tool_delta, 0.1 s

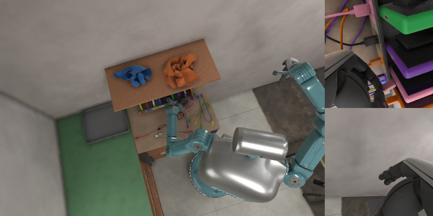R 513 998 513, 0 100 0, 39 0 92, 96, tips 15 -12 123, 21 106 124, 4 106 125. L 64 1558 624, 69 4 72, -1 -100 7, 0, tips 15 -38 106, 19 -52 108, 7 -45 64. Base. Camera 1653, -9 94 33, 100 9 0

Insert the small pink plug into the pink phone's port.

R503503501500500500500 L515505501499501502500t504489494i503513492m500500500 B500500500
